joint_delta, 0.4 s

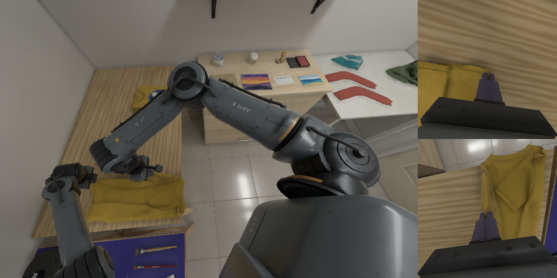R joints 93 5 -112 80 -69 6 127, 494 -5 134, 0 0 -100, -63 78 0, 4. L joints 58 1 -28 26 -23 -66 -101, 736 186 70, 28 17 -94, 62 -78 5, 3. Torso joints 452. Base. Head -56 65. Camera 194 -51 783, 24 -35 -90, -83 -56 0

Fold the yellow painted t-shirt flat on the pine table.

R505512499494498507482501 L528476495439535532476497 B500500500
